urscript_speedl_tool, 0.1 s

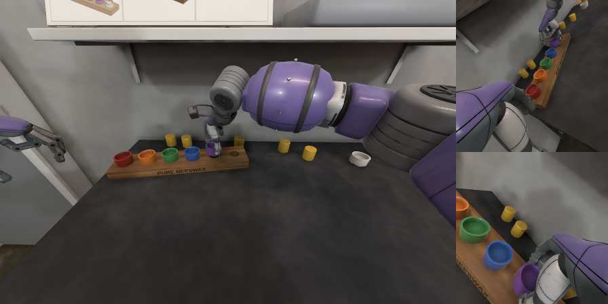R -47 271 417, 0 100 -1, -37 1 93, 43, tips 14 16 124, 24 73 126, 6 73 125, -10 43 56. L -424 213 254, 0 100 -1, -58 -1 -81, 67, tips 15 -6 125, 24 -87 125, 6 -88 125, -10 -40 66. Base. Head 0 35. Camera 335, 0 57 82, 100 0 0

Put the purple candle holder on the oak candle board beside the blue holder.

speedl(in_tool([0.000, 0.001, 0.014, 0.00, 0.00, 0.00]), a=5) # right
rq_move(181) # right
set_thumb([0.017, 0.001, -0.001]) # right
set_index([0.000, 0.000, 0.000]) # right
set_middle([0.000, 0.000, 0.000]) # right
set_ring([0.000, 0.000, 0.000]) # right
speedl(in_tool([0.000, 0.000, 0.000, 0.00, 0.00, 0.00]), a=5) # left
rq_move(77) # left
set_thumb([0.000, 0.000, 0.000]) # left
set_index([0.000, 0.000, 0.000]) # left
set_middle([0.000, 0.000, 0.000]) # left
set_ring([0.000, 0.000, 0.000]) # left
set_base([0.000, 0.000, 0.00])
set_head([0.00, 0.00])
